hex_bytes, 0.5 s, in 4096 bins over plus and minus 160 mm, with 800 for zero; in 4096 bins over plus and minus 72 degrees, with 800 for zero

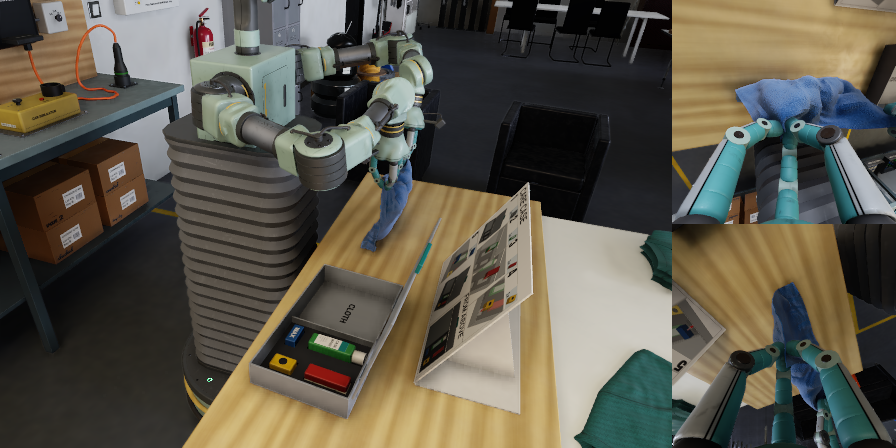R 152 530 1104, 5 98 17, -21 -15 97, 0, tips 0 -6 148, 8 6 149, -6 3 148. L 208 531 1269, -9 97 -24, 21 -22 -95, 0, tips 0 8 147, 4 -6 144, -8 4 145. Base. Camera 737, 2 51 86, 100 -4 0

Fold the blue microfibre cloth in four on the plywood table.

5105CCA81800800800A65800800800800800800800800800B6F93DA7C800800800B78800800800800800800800800800800800800
